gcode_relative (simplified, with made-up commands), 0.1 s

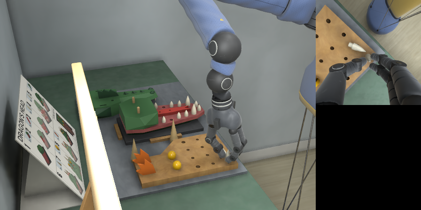R 541 129 64, -12 3 -99, -74 67 11, 8, tips 0 -16 177, 15 15 179, -15 14 178. Base. Camera 870 1090 809, -10 -87 -49, -99 13 -3

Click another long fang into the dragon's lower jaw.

G91 G1 X0.0 Y0.0 Z0.0 A0.0 B0.0 C0.0 S3.7
M100 (thumb) 0.0 -4.9 0.2
M100 (index) 0.0 4.4 -0.6
M100 (middle) 0.0 -1.6 0.0
